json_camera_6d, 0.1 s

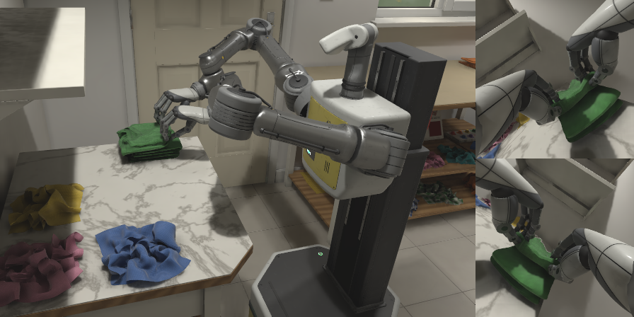R -245 -121 1388, -52 85 12, -67 -31 -68, 4, tips 18 45 132, 24 64 135, 6 65 135, -11 61 132. L -213 -73 1305, -61 71 35, 79 50 35, 3, tips 18 -44 132, 25 -63 135, 6 -64 135, -11 -59 132. Base. Camera 1457, 5 -87 -49
{"right": {"position": [-0.245, -0.121, 1.388], "rotation": [0.539, 0.428, -0.725, -0.666, -0.311, -0.678], "gripper": 0.004, "thumb": [0.018, 0.045, 0.132], "index": [0.024, 0.064, 0.135], "middle": [0.006, 0.065, 0.135], "ring": [-0.011, 0.061, 0.132]}, "left": {"position": [-0.213, -0.073, 1.305], "rotation": [-0.073, -0.494, 0.867, 0.790, 0.502, 0.352], "gripper": 0.003, "thumb": [0.018, -0.044, 0.132], "index": [0.025, -0.063, 0.135], "middle": [0.006, -0.064, 0.135], "ring": [-0.011, -0.059, 0.132]}, "base": [0.000, 0.000, 0.000]}

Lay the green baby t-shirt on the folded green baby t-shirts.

{"right": {"position": [-0.241, -0.115, 1.393], "rotation": [0.539, 0.427, -0.726, -0.671, -0.303, -0.677], "gripper": 0.000, "thumb": [0.019, 0.057, 0.127], "index": [0.023, 0.055, 0.132], "middle": [0.006, 0.059, 0.133], "ring": [-0.011, 0.060, 0.131]}, "left": {"position": [-0.209, -0.067, 1.310], "rotation": [-0.073, -0.497, 0.865, 0.795, 0.495, 0.351], "gripper": 0.000, "thumb": [0.019, -0.057, 0.127], "index": [0.024, -0.054, 0.132], "middle": [0.006, -0.059, 0.133], "ring": [-0.011, -0.059, 0.132]}, "base": [0.000, 0.000, 0.000]}
